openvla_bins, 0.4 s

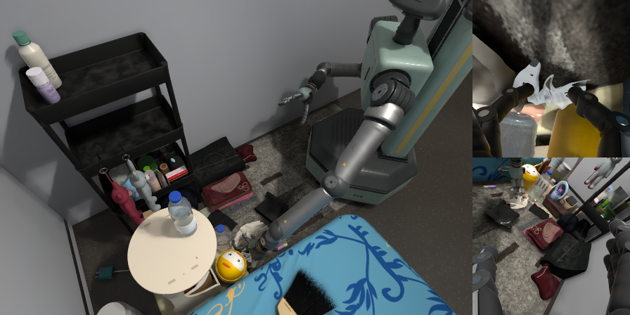R 286 -227 1403, -60 79 -16, -73 -61 -31, 126, tips 0 -75 145, 23 74 147, 0 74 147, -23 74 147. L 57 470 1310, -35 58 74, 3 79 -61, 40, tips 0 29 145, 23 -103 129, 0 -28 146, -23 -102 129. Camera 1352, -2 -61 -80

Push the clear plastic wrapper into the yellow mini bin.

128 128 128 128 128 128 255 128 128 128 128 128 128 128 128 128 128 128 128 128 128 129 128 128 128 61 128 125 128 128 128 128 128 132 128 128 128 128
